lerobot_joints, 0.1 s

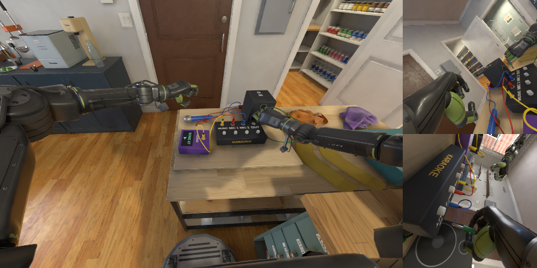R joints 92 64 -124 84 -109 -28 129, 639 -361 149, 95 -12 -29, 19 96 20, 2, tips 19 34 106, 20 58 108, 7 45 62, -10 43 56, -22 42 50. L joints 103 24 -121 69 31 19 71, 659 -12 239, 35 -51 -79, -37 69 -62, 14, tips 17 -27 106, 17 -68 108, 7 -44 74, -10 -40 66, -21 -39 60. Torso joints 406. Base. Camera 104 -8 577, 70 -6 -72, -8 -100 0
{"right_j1.pos": 91.8, "right_j2.pos": 64.1, "right_j3.pos": -124.5, "right_j4.pos": 83.7, "right_j5.pos": -108.8, "right_j6.pos": -28.0, "right_j7.pos": 129.4, "right_grip.pos": 3, "right_thumb_x.pos": 18.6, "right_thumb_y.pos": 34.1, "right_thumb_z.pos": 105.7, "right_index_x.pos": 19.6, "right_index_y.pos": 57.9, "right_index_z.pos": 107.8, "right_middle_x.pos": 6.6, "right_middle_y.pos": 45.2, "right_middle_z.pos": 62.1, "right_ring_x.pos": -10.4, "right_ring_y.pos": 43.3, "right_ring_z.pos": 55.7, "right_little_x.pos": -21.9, "right_little_y.pos": 42.2, "right_little_z.pos": 50.4, "left_j1.pos": 102.6, "left_j2.pos": 23.5, "left_j3.pos": -120.7, "left_j4.pos": 69.5, "left_j5.pos": 31.0, "left_j6.pos": 18.7, "left_j7.pos": 70.7, "left_grip.pos": 14, "left_thumb_x.pos": 17.2, "left_thumb_y.pos": -26.8, "left_thumb_z.pos": 106.4, "left_index_x.pos": 17.2, "left_index_y.pos": -67.6, "left_index_z.pos": 107.6, "left_middle_x.pos": 6.6, "left_middle_y.pos": -43.8, "left_middle_z.pos": 73.6, "left_ring_x.pos": -9.7, "left_ring_y.pos": -40.4, "left_ring_z.pos": 65.7, "left_little_x.pos": -21.0, "left_little_y.pos": -39.3, "left_little_z.pos": 59.7, "t1.pos": 406.2, "forward.pos": 0.0, "left.pos": 0.0, "turn_left.pos": 0.0}

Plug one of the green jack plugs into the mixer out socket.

{"right_j1.pos": 96.4, "right_j2.pos": 61.4, "right_j3.pos": -128.8, "right_j4.pos": 80.4, "right_j5.pos": -124.2, "right_j6.pos": -25.5, "right_j7.pos": 140.9, "right_grip.pos": 0, "right_thumb_x.pos": 19.6, "right_thumb_y.pos": 41.0, "right_thumb_z.pos": 102.7, "right_index_x.pos": 20.6, "right_index_y.pos": 47.9, "right_index_z.pos": 101.8, "right_middle_x.pos": 6.6, "right_middle_y.pos": 44.4, "right_middle_z.pos": 63.0, "right_ring_x.pos": -10.1, "right_ring_y.pos": 43.1, "right_ring_z.pos": 56.0, "right_little_x.pos": -21.3, "right_little_y.pos": 41.7, "right_little_z.pos": 50.1, "left_j1.pos": 102.6, "left_j2.pos": 23.5, "left_j3.pos": -120.7, "left_j4.pos": 69.5, "left_j5.pos": 31.0, "left_j6.pos": 18.7, "left_j7.pos": 70.6, "left_grip.pos": 15, "left_thumb_x.pos": 17.1, "left_thumb_y.pos": -26.1, "left_thumb_z.pos": 106.3, "left_index_x.pos": 17.3, "left_index_y.pos": -67.6, "left_index_z.pos": 107.5, "left_middle_x.pos": 6.6, "left_middle_y.pos": -43.9, "left_middle_z.pos": 73.7, "left_ring_x.pos": -9.9, "left_ring_y.pos": -39.9, "left_ring_z.pos": 64.9, "left_little_x.pos": -21.5, "left_little_y.pos": -39.4, "left_little_z.pos": 59.0, "t1.pos": 406.4, "forward.pos": 0.0, "left.pos": 0.0, "turn_left.pos": 0.0}
